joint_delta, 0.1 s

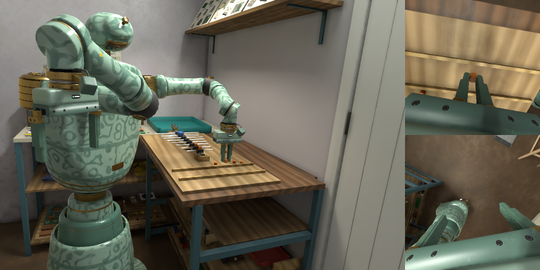R joints 97 -24 59 114 9 163 16, 412 -390 271, 0 0 -100, 0 -100 0, 110. L joints 109 56 -110 109 116 -90 33, 483 284 86, 1 0 -100, -71 -71 0, 15. Torso joints 253. Base. Camera 892 -747 440, -44 87 -23, 88 46 6

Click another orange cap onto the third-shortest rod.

R504500500500498499500500 L549503502506558455512485 T498 B500500500
